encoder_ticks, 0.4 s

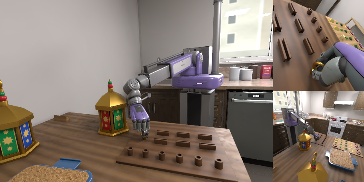R joints 5 79 177 36 -65 -74, 742 42 886, 0 -1 -100, 55 84 0, 4, tips 16 39 122, 23 60 122, 7 56 123, -8 31 75, -17 31 66. Torso joints 711. Base. Camera 1231 412 1200, -76 -62 -19, -62 78 -6
2107,2950,177,2454,1313,1211,4,16,39,122,23,60,122,7,56,123,-8,31,75,-17,31,66,711,0,0,2048

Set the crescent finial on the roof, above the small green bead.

2117,2986,168,2448,1291,1241,0,16,49,118,23,56,121,6,49,120,-8,29,69,-16,30,60,711,0,0,2048
